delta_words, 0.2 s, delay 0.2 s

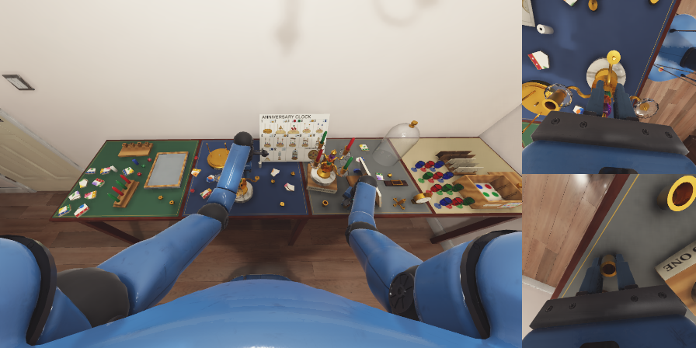R 471 877 417, 0 100 0, -71 0 70, 27. L -69 711 510, 0 100 0, 1 0 -100, 21. Base. Head -1 54. Camera 1681, 0 81 58, 100 0 0

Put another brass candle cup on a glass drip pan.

R up 16 near 1 tipaway 0 close 5 L right 9 down 8 near 12 tipnear 1 ccw 1 tipleft 1 B500500500
